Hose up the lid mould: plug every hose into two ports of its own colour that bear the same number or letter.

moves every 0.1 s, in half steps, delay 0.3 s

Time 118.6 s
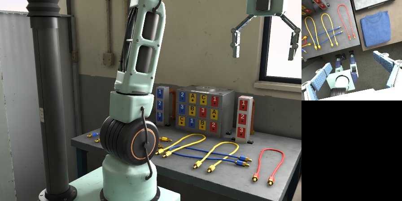C513 R581518454500600500583500444138e503471419

hold
B501502500
B502506500
B504513500
B505519500
B507525501
B509529501
B510532501
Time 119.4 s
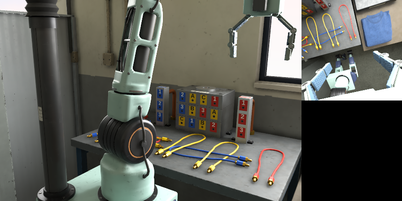C513 R579518457500600500583500444138e502471421

B510534500
B510534500
B510534500
B509531501
B508528501
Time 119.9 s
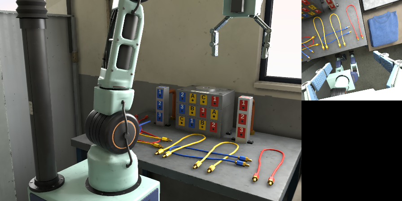C513 R567518471500600500583500444138e491471434

B507524501
B506519500
B504513500
B502506500
hold
